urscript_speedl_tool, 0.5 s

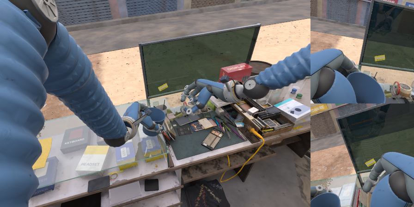R 98 493 610, -73 69 -3, -6 -3 100, 27, tips 30 38 176, 31 112 178, 10 70 120, -18 64 106. L -51 557 589, 57 73 38, 46 10 -88, 93, tips 27 -17 198, 37 -136 200, 7 -136 200, -22 -132 194. Camera 806, -5 61 79, 100 8 0

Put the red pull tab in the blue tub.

speedl(in_tool([-0.036, -0.001, -0.027, 0.00, 0.00, 0.00]), a=5) # right
rq_move(211) # right
set_thumb([0.000, 0.000, 0.000]) # right
set_index([0.000, 0.000, 0.000]) # right
set_middle([0.000, 0.000, 0.000]) # right
set_ring([0.000, 0.000, 0.000]) # right
speedl(in_tool([-0.092, -0.017, -0.082, 0.30, 0.32, -0.39]), a=5) # left
rq_move(125) # left
set_thumb([0.000, 0.000, 0.000]) # left
set_index([0.000, 0.000, 0.000]) # left
set_middle([0.000, 0.000, 0.000]) # left
set_ring([0.000, 0.000, 0.000]) # left
